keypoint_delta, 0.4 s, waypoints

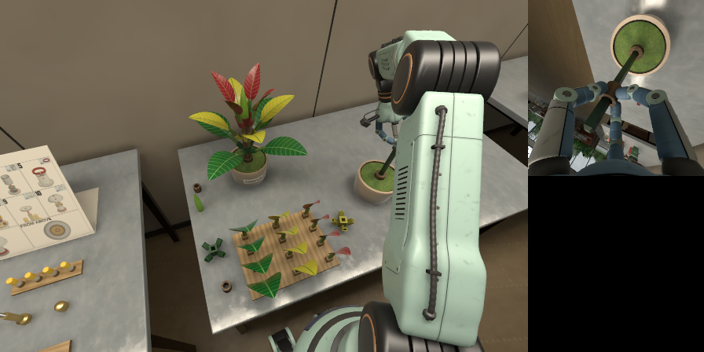R 416 552 556, 38 88 -29, 20 23 95, 20, tips 0 -23 146, 8 4 141, -20 11 146. Base. Head -20 53. Camera 811, 0 80 61, 100 0 0

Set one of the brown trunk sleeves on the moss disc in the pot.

R497573503507499509501493481t500510496i500499500m510490494 B500500500
